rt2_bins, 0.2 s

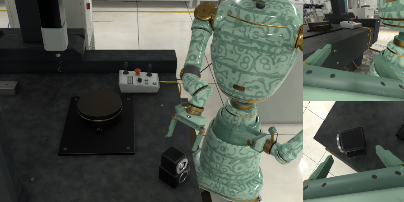R 639 -74 187, 43 -9 -90, -20 -98 1, 110. L 316 92 62, -27 -96 -7, -92 28 -27, 110. Camera 1576 292 1093, -71 -39 -58, -49 87 3

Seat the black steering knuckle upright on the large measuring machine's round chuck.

0 134 126 116 128 128 125 0 128 128 128 128 128 128 0
